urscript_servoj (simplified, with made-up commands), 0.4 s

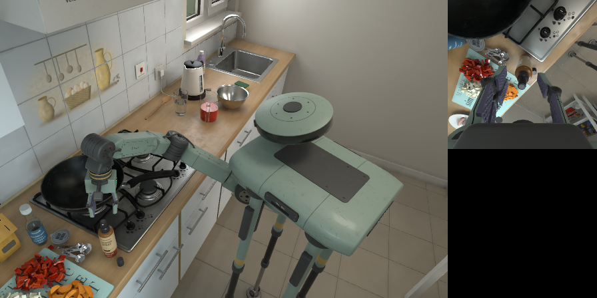R joints -32 114 -67 66 -76 113 -39, 420 530 1122, -1 10 -99, -57 -82 -8, 55. Torso joints 604. Base. Camera -253 749 1934, 50 -59 -63, -70 -71 10
servoj([-0.5599, 1.9927, -1.1751, 1.1563, -1.3210, 1.9761, -0.6752])
rq_move(139)
set_torso([0.604])
set_base([0.000, 0.000, 0.0000])

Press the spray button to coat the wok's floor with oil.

servoj([-0.6727, 2.0201, -1.2995, 1.0468, -1.2881, 2.0050, -0.6404])
